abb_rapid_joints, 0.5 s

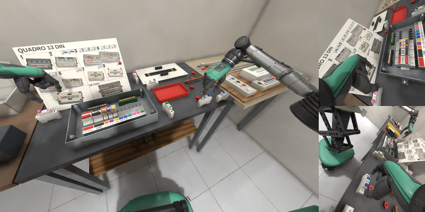R joints 83 52 -63 60 111 -103 -94, 531 -344 92, 0 -1 -100, -26 96 -1, 34, tips 15 13 124, 15 81 125, 6 43 74, -10 41 66, -22 40 59. L joints 98 80 -81 98 102 -63 -18, 525 355 152, 0 0 -100, -82 58 0, 34, tips 15 -13 124, 15 -81 125, 6 -43 74, -10 -41 66, -21 -39 59. Torso joints 233. Base. Head -9 38. Camera 144 -13 426, 69 -12 -72, -15 -99 2
T_ROB_R: MoveAbsJ [82.6,52.2,-63.1,60.0,111.3,-102.9,-93.8], vmax, fine, tool0;
T_ROB_R: g_MoveTo 34.2;
T_ROB_R: Set_thumb [14.7,12.9,124.3];
T_ROB_R: Set_index [15.0,80.9,125.3];
T_ROB_R: Set_middle [6.4,43.2,73.9];
T_ROB_R: Set_ring [-9.7,40.8,66.0];
T_ROB_R: Set_little [-21.5,39.6,59.4];
T_ROB_L: MoveAbsJ [97.9,79.6,-81.0,98.1,102.5,-63.3,-18.3], vmax, fine, tool0;
T_ROB_L: g_MoveTo 34.2;
T_ROB_L: Set_thumb [15.2,-13.0,124.4];
T_ROB_L: Set_index [15.0,-80.7,125.3];
T_ROB_L: Set_middle [6.2,-43.5,74.3];
T_ROB_L: Set_ring [-10.3,-40.6,65.8];
T_ROB_L: Set_little [-21.2,-39.4,59.5];
Set_torso [233.4];
Set_base [0.0,0.0,0.0];
Set_head [-8.9,38.1];

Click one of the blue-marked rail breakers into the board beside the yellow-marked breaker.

T_ROB_R: MoveAbsJ [79.3,51.0,-63.1,58.4,110.5,-100.5,-97.1], vmax, fine, tool0;
T_ROB_R: g_MoveTo 21.2;
T_ROB_R: Set_thumb [14.7,23.6,124.3];
T_ROB_R: Set_index [15.0,70.7,125.3];
T_ROB_R: Set_middle [6.4,44.0,73.2];
T_ROB_R: Set_little [-21.8,39.7,58.9];
T_ROB_L: g_MoveTo 34.1;
T_ROB_L: Set_thumb [15.1,-13.2,124.4];
T_ROB_L: Set_index [15.0,-80.9,125.3];
T_ROB_L: Set_middle [6.2,-43.6,73.8];
T_ROB_L: Set_little [-20.9,-39.4,59.6];
Set_head [-8.8,38.0];
